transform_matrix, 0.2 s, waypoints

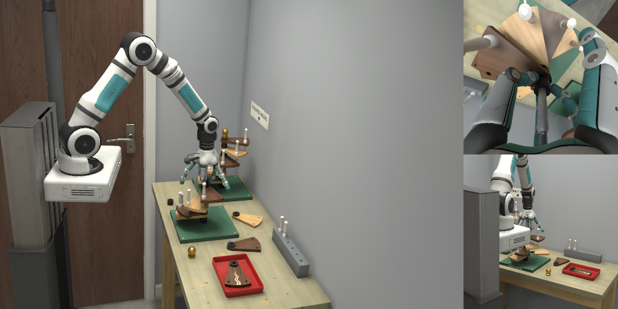R 498 224 191, 1 0 -100, 25 97 1, 28, tips 0 -19 146, 89 -29 145, 14 20 146, -14 18 146, -99 -32 141. Base. Camera 409 -1472 1017, 10 92 -38, 99 -8 7
matrix: -0.967 0.255 0.012 0.498 0.255 0.967 0.005 0.224 -0.011 0.008 -1.000 0.191; gripper: 0.028; thumb: 0.000 -0.019 0.146; index: 0.089 -0.029 0.145; middle: 0.014 0.020 0.146; ring: -0.014 0.018 0.146; little: -0.099 -0.032 0.141
base: 0.000 0.000 0.000

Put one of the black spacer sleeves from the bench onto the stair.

matrix: -0.967 0.255 0.012 0.498 0.255 0.967 0.004 0.225 -0.011 0.007 -1.000 0.191; gripper: 0.044; thumb: 0.000 -0.028 0.146; index: 0.103 -0.033 0.137; middle: 0.018 0.026 0.146; ring: -0.018 0.024 0.146; little: -0.108 -0.035 0.134
